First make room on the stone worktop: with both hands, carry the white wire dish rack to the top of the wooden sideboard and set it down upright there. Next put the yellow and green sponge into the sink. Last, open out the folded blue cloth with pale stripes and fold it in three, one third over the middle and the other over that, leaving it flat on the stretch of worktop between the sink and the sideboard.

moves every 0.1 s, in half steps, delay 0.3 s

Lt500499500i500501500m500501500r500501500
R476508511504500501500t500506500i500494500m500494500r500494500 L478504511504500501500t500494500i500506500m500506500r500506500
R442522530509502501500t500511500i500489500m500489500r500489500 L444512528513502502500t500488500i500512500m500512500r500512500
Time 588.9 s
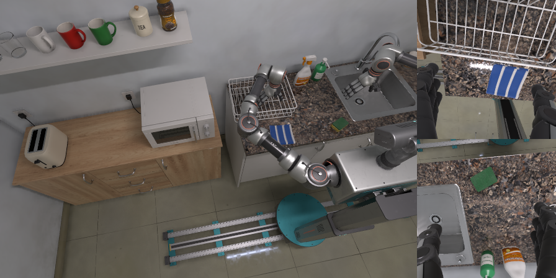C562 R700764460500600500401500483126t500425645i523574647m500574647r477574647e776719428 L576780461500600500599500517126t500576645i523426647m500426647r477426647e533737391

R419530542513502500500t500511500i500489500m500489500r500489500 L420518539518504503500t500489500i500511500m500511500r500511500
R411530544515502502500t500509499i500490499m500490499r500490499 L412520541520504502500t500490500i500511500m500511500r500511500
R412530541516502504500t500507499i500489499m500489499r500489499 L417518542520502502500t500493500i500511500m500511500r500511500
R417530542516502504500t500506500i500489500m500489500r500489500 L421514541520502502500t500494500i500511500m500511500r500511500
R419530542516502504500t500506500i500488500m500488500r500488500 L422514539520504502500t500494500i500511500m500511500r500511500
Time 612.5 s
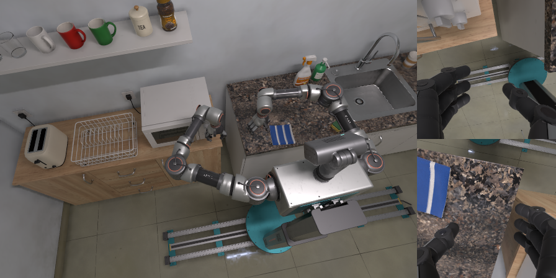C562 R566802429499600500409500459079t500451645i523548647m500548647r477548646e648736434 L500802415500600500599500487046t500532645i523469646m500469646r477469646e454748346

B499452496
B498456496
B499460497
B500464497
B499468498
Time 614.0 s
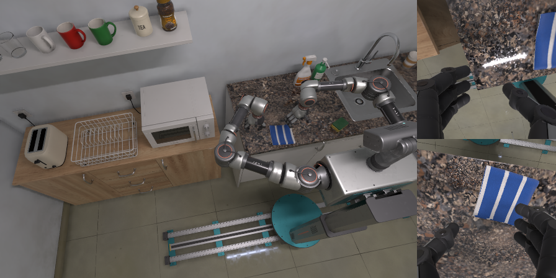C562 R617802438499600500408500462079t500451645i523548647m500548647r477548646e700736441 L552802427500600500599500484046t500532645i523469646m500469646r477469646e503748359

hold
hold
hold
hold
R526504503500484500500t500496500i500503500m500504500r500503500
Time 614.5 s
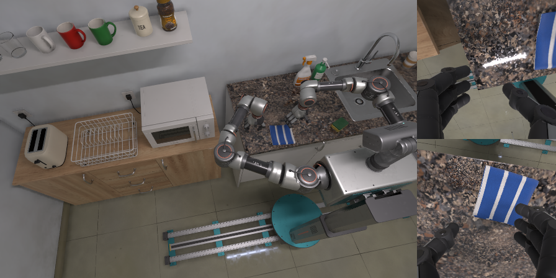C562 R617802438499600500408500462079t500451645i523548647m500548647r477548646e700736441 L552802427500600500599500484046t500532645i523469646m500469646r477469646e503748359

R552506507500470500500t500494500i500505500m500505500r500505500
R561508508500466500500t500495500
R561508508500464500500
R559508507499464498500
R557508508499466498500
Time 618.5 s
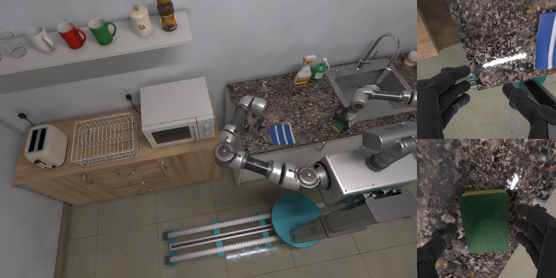C562 R704834449500600500557500418084t500448645i523550647m500550647r477550646e778752423 L552802426500600500599500484046t500532645i523469646m500469646r477469646e503748359

Rt500501500i500497500m500497500r500497500
Rt500507500i500491500m500491500r500491500
Rt500511500i500488500m500488500r500487500
Rt500510500i500488500m500488500r500487500
Rt500508500i500489500m500489500r500489500
Rt500506500i500495500m500495500r500495500
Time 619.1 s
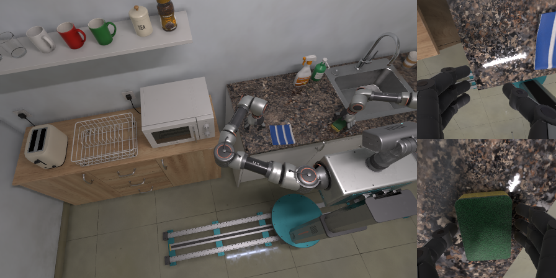C562 R704835449500600500557500418076t500451645i523545647m500545647r477545646e778752423 L551802426500600500599500484046t500532645i523469646m500469646r477469646e503748359

Rt500509500i500495500m500495500r500496500
Rt500503500i500499500m500499500r500499500
Rt500506499i500496499m500496499r500496499
Rt500509498i500494499m500494499r500494499
hold
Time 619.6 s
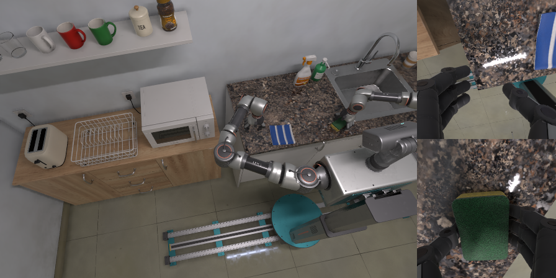C562 R704835449500600500557500418057t500460645i523535647m500535647r477534647e778752423 L552802426500600500599500484046t500532645i523469646m500469646r477469646e503748359

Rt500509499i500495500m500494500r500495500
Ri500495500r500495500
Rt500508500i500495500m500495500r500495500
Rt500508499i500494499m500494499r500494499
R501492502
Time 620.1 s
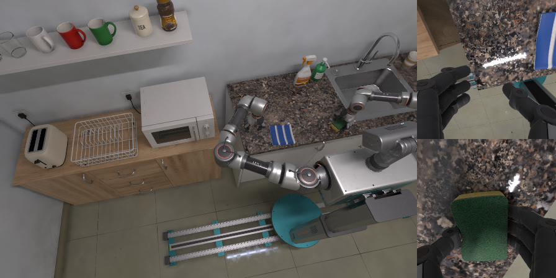C562 R704835449500600500557500418050t500464644i523531646m500531647r477531646e778752423 L552802426500600500599500484046t500532645i523469646m500469646r477469646e503748359

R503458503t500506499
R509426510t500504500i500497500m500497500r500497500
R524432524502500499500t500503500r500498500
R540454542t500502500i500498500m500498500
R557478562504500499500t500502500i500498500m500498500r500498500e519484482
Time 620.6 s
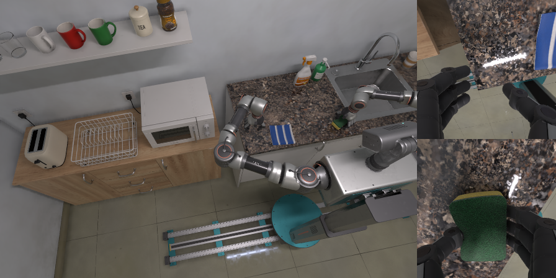C562 R705826451500600500556500417046t500465645i523529646m500529646r477529646e780749422 L551802427500600500599500484046t500532645i523469646m500469646r477469646e503748359

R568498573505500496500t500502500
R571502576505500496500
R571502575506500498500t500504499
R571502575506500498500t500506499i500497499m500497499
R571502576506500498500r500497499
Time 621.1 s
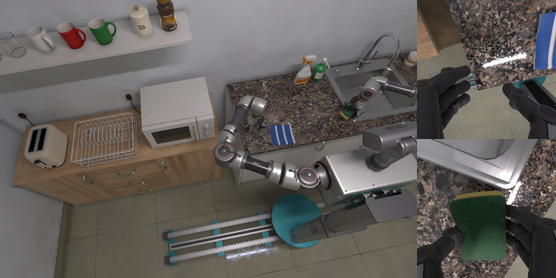C562 R721820467502600503557502418050t500462645i523530647m500530647r477529647e785746417 L552802427500600500599500484046t500532645i523469646m500469646r477469646e503748359

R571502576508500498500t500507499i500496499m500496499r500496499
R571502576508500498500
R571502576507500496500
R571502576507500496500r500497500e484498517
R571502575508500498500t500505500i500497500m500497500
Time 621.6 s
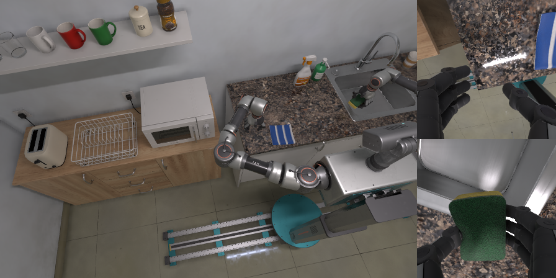C562 R741821488502600508557505418049t500463645i523529646m500529647r477529646e786748416 L552802427500600500599500484046t500532645i523469646m500469646r477469646e503748359

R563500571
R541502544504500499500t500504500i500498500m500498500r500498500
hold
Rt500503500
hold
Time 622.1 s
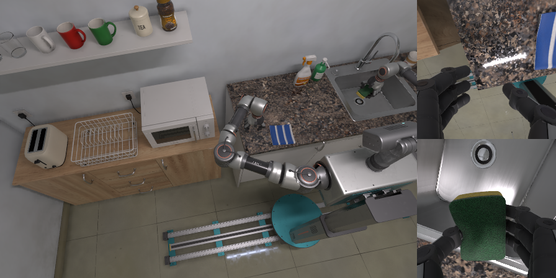C562 R758821506504599512557508418049t500463645i523529647m500529647r477529647e781749421 L552802427500600500599500484046t500532645i523469646m500469646r477469646e503748359

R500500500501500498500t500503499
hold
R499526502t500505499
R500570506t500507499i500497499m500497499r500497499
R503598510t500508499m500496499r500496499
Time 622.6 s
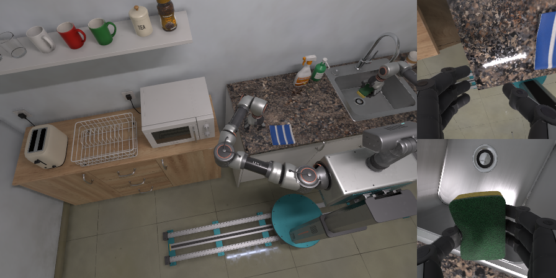C562 R759821506505599513557508418050t500462645i523529647m500530647r477529647e781749421 L552802426500600500599500484046t500532645i523469646m500469646r477469646e503748359

R503606510
R502608508
R502608508t500506500m500497500r500497500
R502606508t500505500i500498500m500498500r500498500
R502606508t500504500
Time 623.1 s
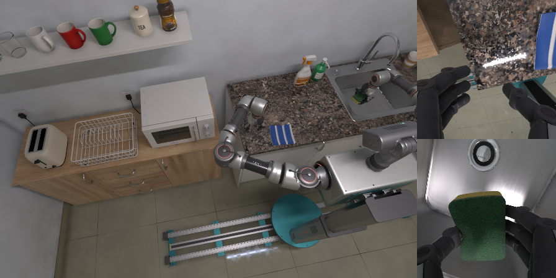C562 R759846509505599512557507418048t500463645i523529646m500529647r477528647e774761425 L552802427500600500599500484046t500532645i523469646m500469646r477469646e503748359

R502590506t500503500
R501562504i500498500m500498500r500499500
R501540502t500503500
R500532500t500503499
R500522500t500501500i500500499m500500499r500500499
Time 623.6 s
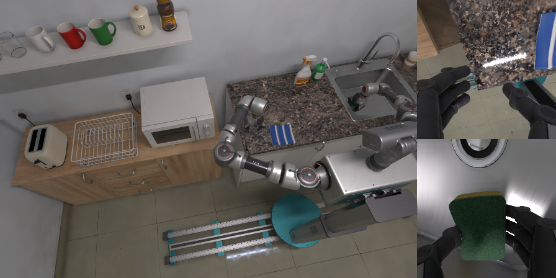C562 R760872510505599512557507418049t500463645i523530647m500530647r477529647e762778428 L552802427500600500599500484046t500532645i523469646m500469646r477469646e503748359

R500510500t500496500i500508500m500508500r500508500
Rt500490500i500516500m500516500r500516500
Rt500489500i500516500m500516500r500517500
Rt500491499i500512499m500512499r500513499
Rm500506499r500506499
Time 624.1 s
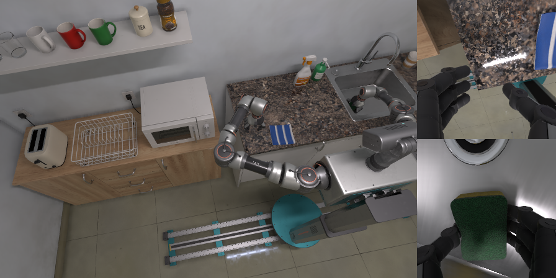C562 R760877510505599513557508418062t500458646i523538647m500538647r477537647e758781429 L552802427500600500599500484046t500532645i523469646m500469646r477469646e503748359

hold
Rt500499500i500501500
hold
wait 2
R499454498
R499408496
